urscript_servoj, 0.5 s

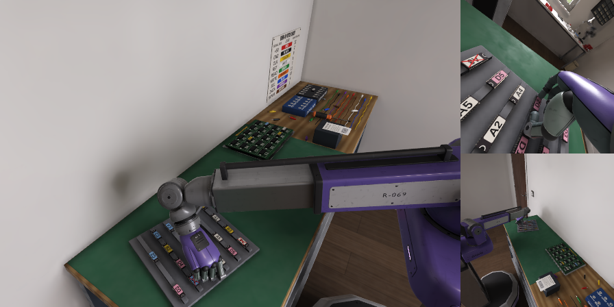R joints -18 81 199 28 -106 -135, 587 248 14, 2 4 -100, -90 44 0, 13, tips 17 25 104, 17 70 105, 6 36 86, -8 31 78, -18 32 70. Torso joints 674. Base. Camera 393 607 654, 30 -78 -55, -93 -37 2
servoj([-0.3070, 1.4140, 0.199, 0.4811, -1.8565, -2.3649])
rq_move(218)
set_thumb([0.017, 0.025, 0.104])
set_index([0.017, 0.070, 0.105])
set_middle([0.006, 0.036, 0.086])
set_ring([-0.008, 0.031, 0.078])
set_little([-0.018, 0.032, 0.070])
set_torso([0.674])
set_base([0.000, 0.000, 0.0000])

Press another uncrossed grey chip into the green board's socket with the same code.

servoj([-0.2788, 1.4496, 0.187, 0.5074, -1.8639, -2.2959])
rq_move(255)
set_thumb([0.018, 0.032, 0.102])
set_index([0.019, 0.062, 0.103])
set_middle([0.006, 0.033, 0.078])
set_ring([-0.008, 0.030, 0.071])
set_little([-0.017, 0.031, 0.063])
